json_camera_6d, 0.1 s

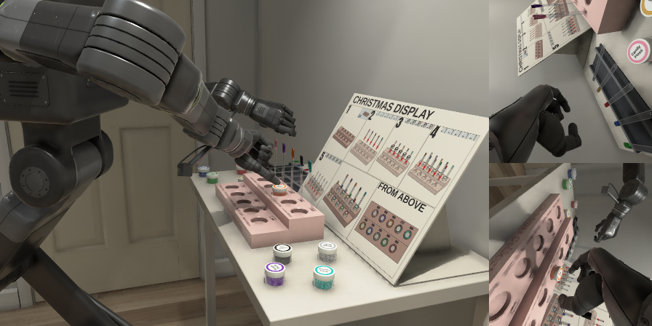R 61 28 902, 76 60 23, -9 -26 96, 28, tips 15 17 124, 15 77 125, 6 44 74, -10 39 65, -21 39 59. L 134 -86 1220, 71 40 58, -55 -21 81, 12, tips 18 -28 107, 18 -66 107, 7 -43 74, -10 -40 66, -22 -39 59. Base. Camera 367, 0 -96 -26
{"right": {"position": [0.061, 0.028, 0.902], "rotation": [-0.640, 0.755, 0.143, -0.090, -0.258, 0.962], "gripper": 0.028, "thumb": [0.015, 0.017, 0.124], "index": [0.015, 0.077, 0.125], "middle": [0.006, 0.044, 0.074], "ring": [-0.010, 0.039, 0.065], "little": [-0.021, 0.039, 0.059]}, "left": {"position": [0.134, -0.086, 1.220], "rotation": [-0.445, 0.893, -0.066, -0.547, -0.213, 0.809], "gripper": 0.012, "thumb": [0.018, -0.028, 0.107], "index": [0.018, -0.066, 0.107], "middle": [0.007, -0.043, 0.074], "ring": [-0.010, -0.040, 0.066], "little": [-0.022, -0.039, 0.059]}, "base": [0.000, 0.000, 0.000]}

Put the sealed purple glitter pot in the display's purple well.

{"right": {"position": [0.055, 0.036, 0.855], "rotation": [-0.641, 0.749, 0.165, -0.064, -0.266, 0.962], "gripper": 0.028, "thumb": [0.015, 0.017, 0.124], "index": [0.015, 0.077, 0.125], "middle": [0.006, 0.044, 0.074], "ring": [-0.010, 0.040, 0.066], "little": [-0.021, 0.039, 0.059]}, "left": {"position": [0.134, -0.087, 1.219], "rotation": [-0.445, 0.893, -0.065, -0.548, -0.214, 0.809], "gripper": 0.012, "thumb": [0.018, -0.028, 0.107], "index": [0.017, -0.066, 0.107], "middle": [0.007, -0.043, 0.074], "ring": [-0.010, -0.040, 0.066], "little": [-0.021, -0.039, 0.059]}, "base": [0.000, 0.000, 0.000]}
